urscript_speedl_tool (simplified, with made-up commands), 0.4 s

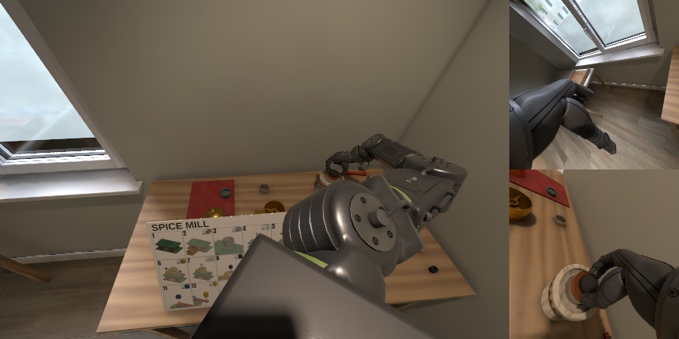R 333 598 572, 0 100 0, -75 0 66, 37, tips 13 14 104, 20 64 105, 5 63 105, -8 34 50, -18 34 46. L -469 196 -60, 0 100 0, 85 0 -52, 81, tips 13 10 103, 18 -89 104, 3 -90 105, -11 -90 102, -24 -88 86. Base. Head -59 46. Camera 1583, 0 71 70, 100 0 0

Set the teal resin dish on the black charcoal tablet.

right: speedl(in_tool([0.052, 0.052, -0.054, 0.00, 0.00, 0.00]), a=5)
right: rq_move(75)
right: set_thumb([0.000, -0.020, 0.000])
right: set_index([0.000, 0.023, 0.000])
right: set_middle([-0.001, 0.020, 0.000])
right: set_ring([0.000, 0.000, 0.003])
right: set_little([0.002, -0.002, 0.005])
left: speedl(in_tool([0.000, 0.000, 0.000, 0.00, 0.00, 0.00]), a=5)
left: rq_move(0)
left: set_thumb([0.000, 0.000, 0.000])
left: set_index([0.000, 0.000, 0.000])
left: set_middle([0.000, 0.000, 0.000])
left: set_ring([0.000, 0.000, 0.000])
left: set_little([0.000, 0.000, 0.000])
set_base([0.000, 0.000, 0.000])
set_head([0.00, 0.00])
